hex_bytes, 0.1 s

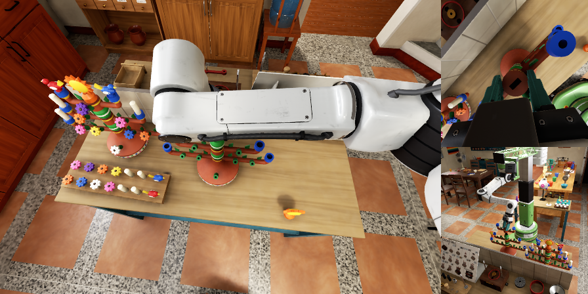R -9 406 280, 24 94 26, 75 0 -66, 42. Base. Head 20 63. Camera 721, 0 89 45, 100 0 0

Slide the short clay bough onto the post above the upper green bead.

7DE7FD866800800800AB6800800800800800
